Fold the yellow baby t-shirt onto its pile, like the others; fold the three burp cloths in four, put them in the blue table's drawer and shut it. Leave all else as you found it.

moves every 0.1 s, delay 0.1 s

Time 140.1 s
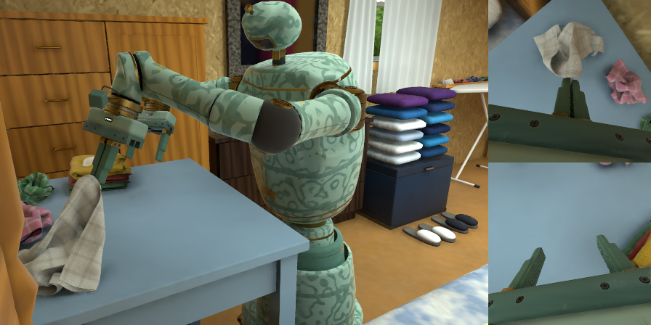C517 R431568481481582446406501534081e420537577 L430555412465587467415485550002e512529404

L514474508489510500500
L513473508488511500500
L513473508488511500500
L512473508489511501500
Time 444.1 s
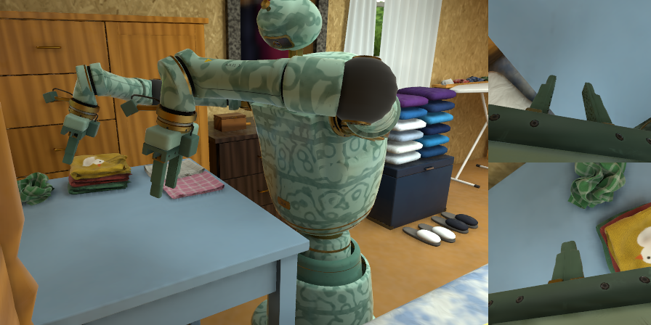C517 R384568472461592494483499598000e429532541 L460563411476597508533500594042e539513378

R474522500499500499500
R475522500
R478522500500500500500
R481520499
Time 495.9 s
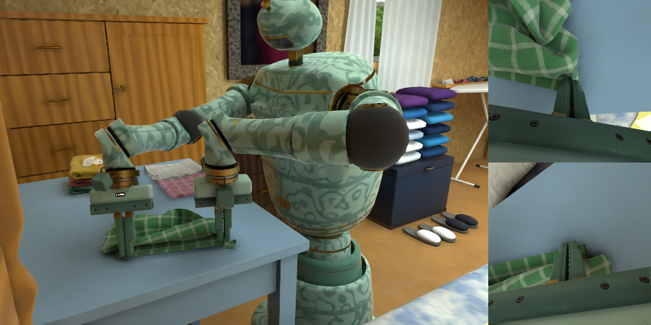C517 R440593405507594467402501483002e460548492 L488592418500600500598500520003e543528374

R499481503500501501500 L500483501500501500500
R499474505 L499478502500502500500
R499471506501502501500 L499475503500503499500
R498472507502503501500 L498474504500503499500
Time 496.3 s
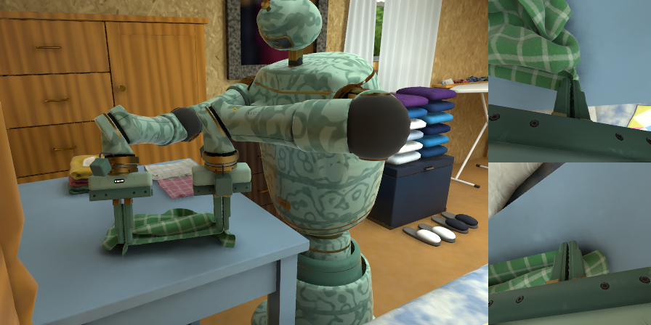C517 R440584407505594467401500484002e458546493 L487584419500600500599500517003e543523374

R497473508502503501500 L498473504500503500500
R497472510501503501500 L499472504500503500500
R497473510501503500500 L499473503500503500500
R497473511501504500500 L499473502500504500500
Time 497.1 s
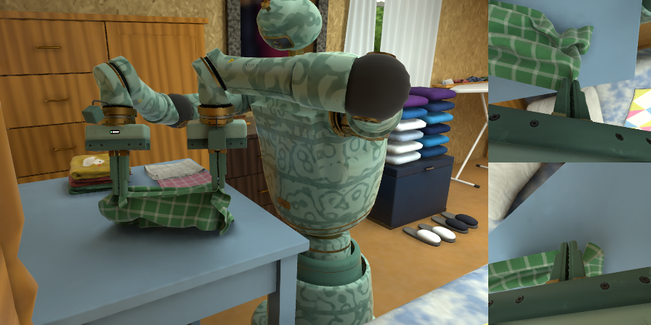C517 R437563415500595470400499497002e452537497 L486562420499600499600501503003e543511377

R497475516501508500500 L499476498499508502500
R498476517502508500500 L498476497498508501500
R499477517502508500500 L498476498498508501500
R498477517501508500500 L497477497499509501500
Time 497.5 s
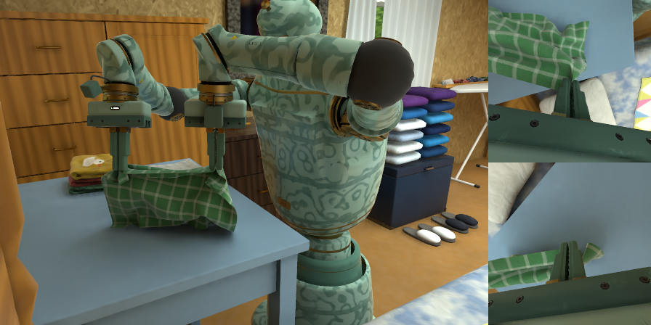C517 R436553422497596472400500509002e448532501 L485552419496600497600504491003e544506378

R500477517501509500500 L498478497499509502500
R500477517501510500500 L498478497498510502500
R501478517501512500500 L497478497497512502500
R502478517500513500500 L496478496497513501500
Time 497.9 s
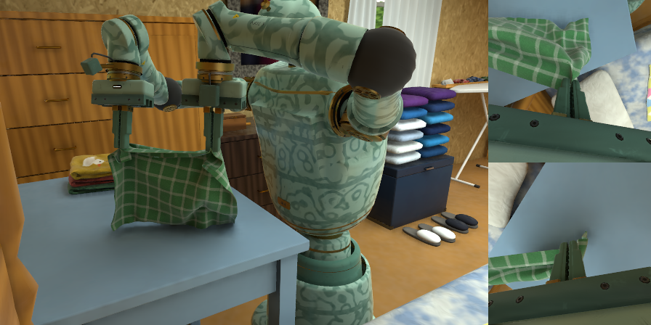C517 R436543428493596473403500523002e444526506 L483543418493600496597506476003e545503379

R503478518500514501500 L496478495497514501500
R505478519500515501500 L496478494497514502500
R506479519500515500500 L496479494497514502500
R507480519500514500500 L496480495497514502500
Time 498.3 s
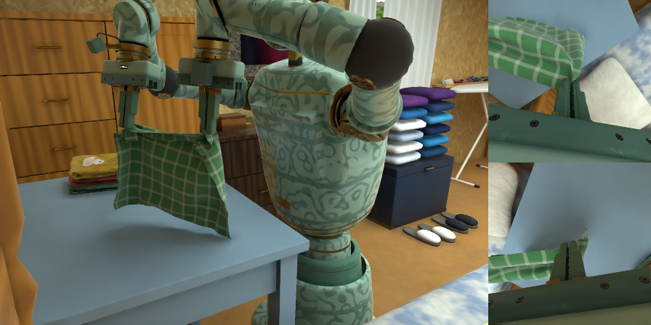C517 R438536435487596474409499541002e442520511 L482535416490599494591507459003e544501381

R508482519500514500500 L496482496497514502500
R509483518500515500500 L497483497497514502500
R510485517500515500500 L498486498496514502500
R511487517500515500500 L498487499495514502500
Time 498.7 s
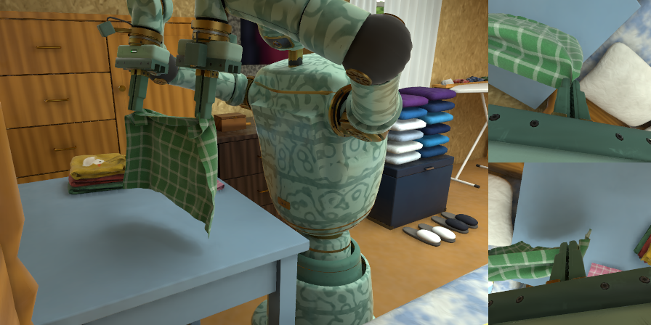C517 R441528442482595476419499558002e441510517 L480528414486599492581507441003e544500381

R512488517500514500500 L498489499495513502500
R513489517500514501500e504481511 L498489500495513502500e500496502
R515490516500514501500 L498490500494513503500e503494502
R515492516500514500500 L498491500494513503500
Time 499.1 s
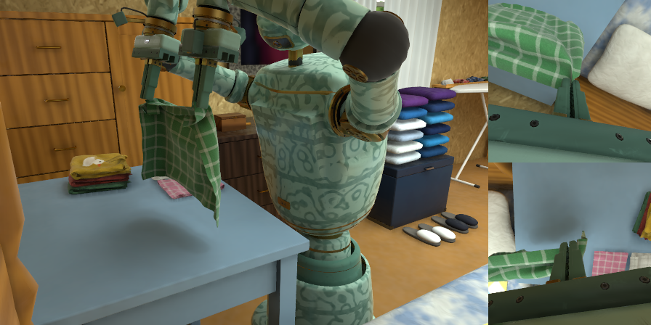C517 R446524449477595480432499574002e442501523 L479523414481597489567505426003e543499382

R515492516500513500500 L499492501495513502500
R514494514500511500500 L499494501496511502500
R512496510500509500500 L499496501496508502500
R509498508501507500500 L499497500497506502500
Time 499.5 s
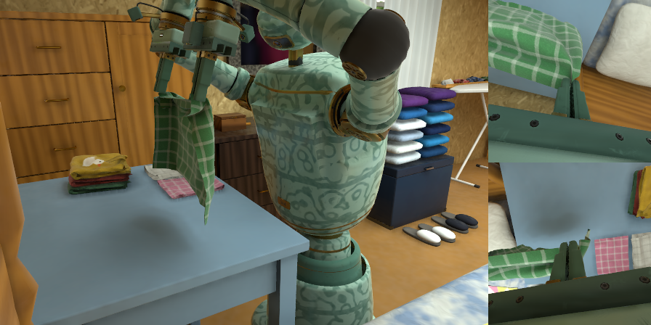C517 R452521455473595483447500585002e445492528 L478520414474596485552501415003e543498382

R505499505
hold
R500500501500500500500 L501500500
hold
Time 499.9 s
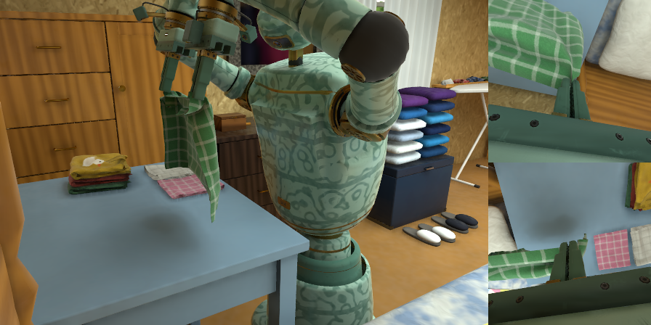C517 R453521456473595485450500587002e446491529 L478520414473595485550500413003e543499382

hold
hold
hold
hold
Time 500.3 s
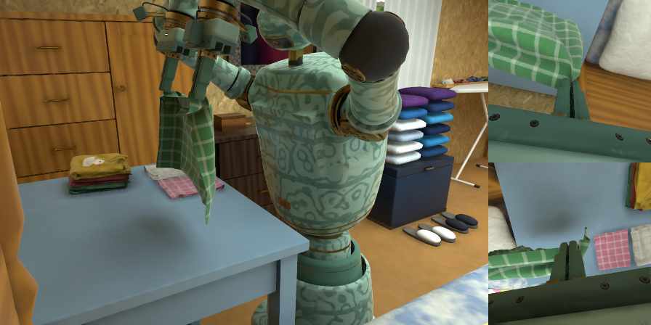C517 R454521456473595485450500587002e446491529 L478520414473595485550500413003e543499382

hold
hold
hold
hold
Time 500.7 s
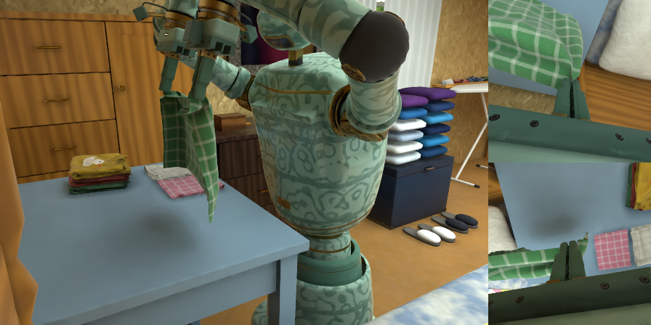C517 R454521456473595484450500587002e446491529 L478520414473595485550500413003e543499382

hold
hold
hold
hold
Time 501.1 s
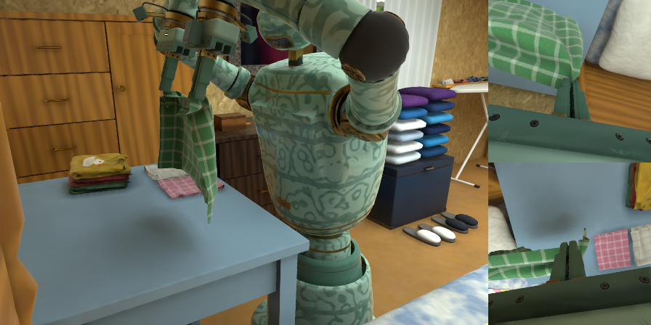C517 R454521456473595484450500587002e446491529 L478520414473595485550500413003e543499382

hold
hold
hold
hold
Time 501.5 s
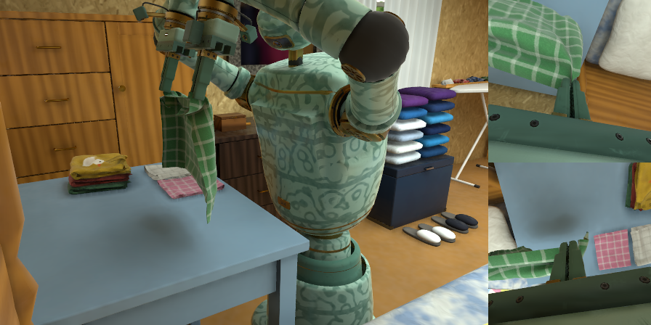C517 R454521456473595484450500587002e446491529 L478520414473595485550500413003e543499382

hold
hold
hold
hold
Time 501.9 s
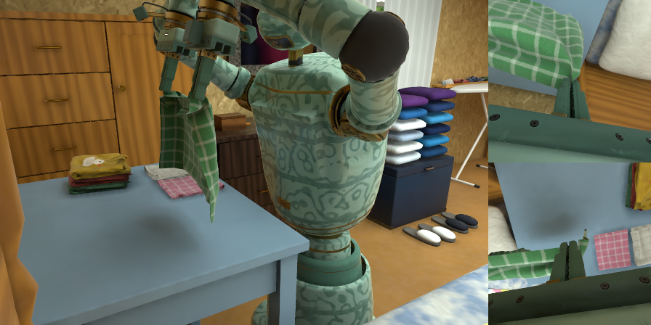C517 R454521456473595484450500587002e446491529 L478520414473595485550500413003e543499382

hold
hold
hold
hold
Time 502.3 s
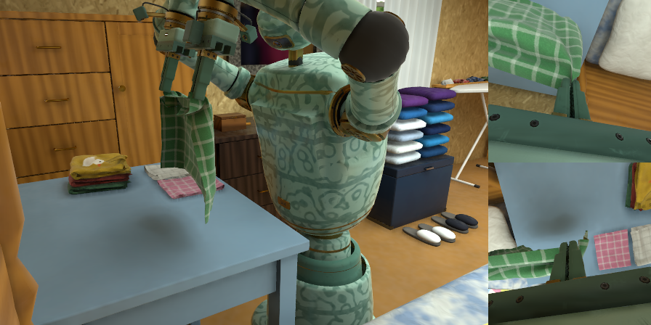C517 R454521456473595484450500587002e446491529 L478520414473595485550500413003e543499382

hold
hold
hold
hold
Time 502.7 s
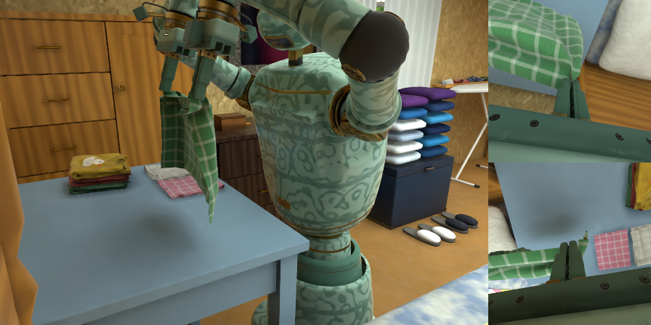C517 R454521456473595484450500587002e446491529 L478520414473595485550500413003e543499382

hold
hold
hold
hold
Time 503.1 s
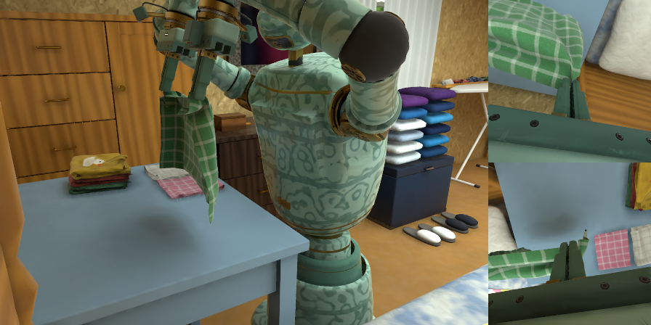C517 R454521456473595484450500587002e446491529 L478520414473595485550500413003e543499382

hold
hold
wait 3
R501499500499503501500
R501499500497507501500 L501500500499500500500
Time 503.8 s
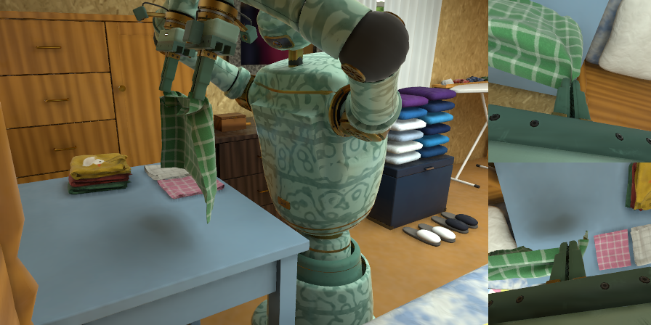C517 R454521456473595484451500587002e446490529 L478520414473595485550500413003e543499382

R501498501495512500500 L502500500499500501500
R501498501493516500500 L502499501498499502500
R502499501492517500500e502495504 L501499501498499503500
R502499500492517500500 L501499501
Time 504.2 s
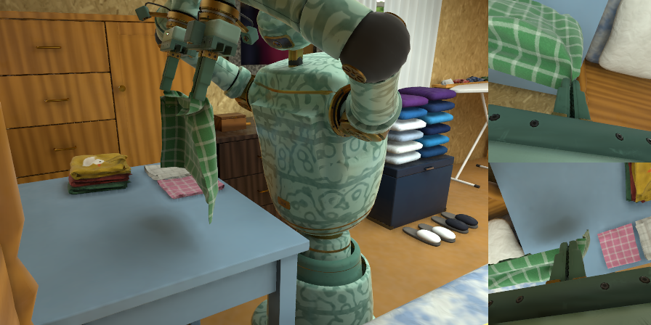C517 R454520456469594482468507594002e447488531 L478520414471594483550500413003e544499382

R501499500492517499500 L501500501499500502500
R501499500492517500500 L501500501498500502500
R501498501492517500500 L502499501498500502500
R502499501492517499500 L502499501499500502500
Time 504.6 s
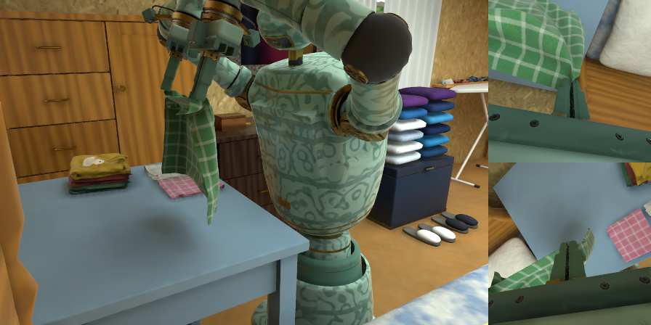C517 R454520456465592480491519598002e449485533 L478520414468593481550499413003e544499382

R502499500491517499500 L501499501499500502500
R502500500491517499500
R501499500490516499500e503496504 L501499501499500502500
R501499501490516499500
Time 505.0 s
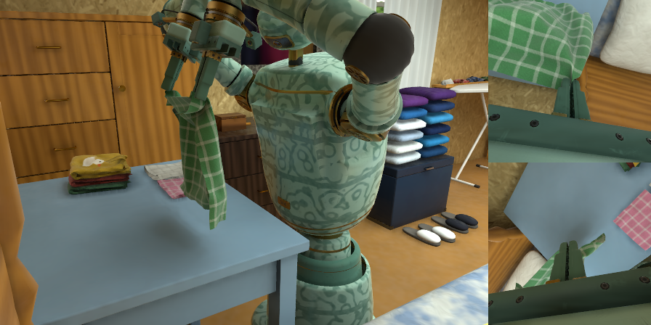C517 R455520456461589477516531594002e451482535 L478520415466592480550499414003e545499381

R501499501491515499500e509489505 L501500501499500501500
R502500500493514499500 L501499501499500501500
R502500500495511499500
R501500501496508500500 L501500501500500501500
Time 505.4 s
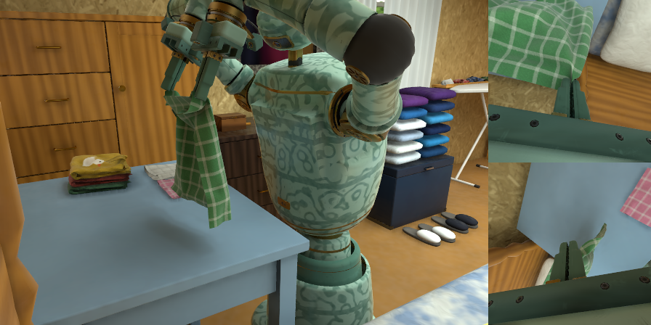C517 R455520456458587475535541584002e456476537 L479520415465591479550499414003e545500381

R500499501497504500500 L500500500
hold
hold
hold
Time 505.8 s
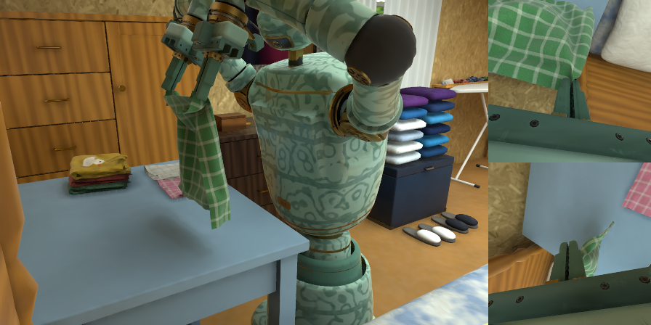C517 R455520456456586475540544581002e459473539 L479520415464591479550500414003e545500381

hold
hold
hold
hold
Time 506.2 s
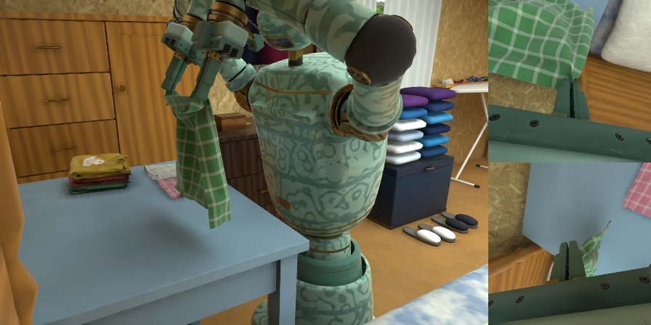C517 R455520456457586475539544581002e459473539 L479520415464591479550500414003e545500381

hold
hold
hold
hold
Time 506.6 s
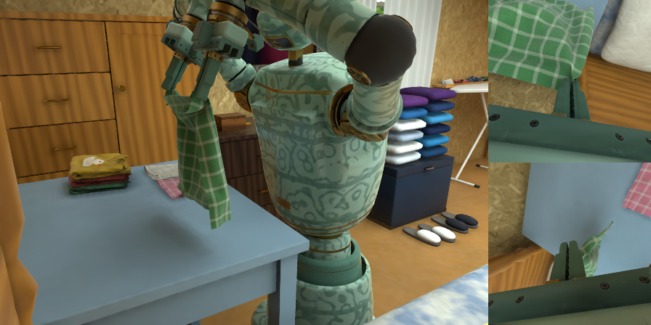C517 R455520456457586475539544581002e459473539 L479520415464591479550500414003e545500381

hold
R503500502501500499500 L503500502501497501500
R505500503502498498500 L505500503503493501500
R507500504504497497500 L507499505505489502500
